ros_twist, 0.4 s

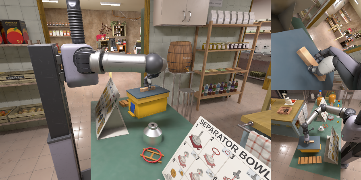R 475 27 181, -1 0 -100, -16 99 0, 17, tips 13 24 104, 17 53 105, 3 53 105, -11 51 103. Base. Camera 3 -819 517, 38 86 -34, 91 -41 -1

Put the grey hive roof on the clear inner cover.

twist: {linear: {x: 0.000, y: 0.001, z: -0.001}, angular: {x: 0.00, y: 0.00, z: 0.00}}
gripper: {position: 0.017}
thumb: {thumb_x: 0.002, thumb_y: -0.065, thumb_z: 0.025}
index: {index_x: 0.002, index_y: 0.035, index_z: 0.012}
middle: {middle_x: -0.001, middle_y: 0.017, middle_z: 0.006}
ring: {ring_x: 0.000, ring_y: 0.015, ring_z: 0.004}
cmd_vel: {linear: {x: 0.000, y: 0.000}, angular: {z: 0.000}}
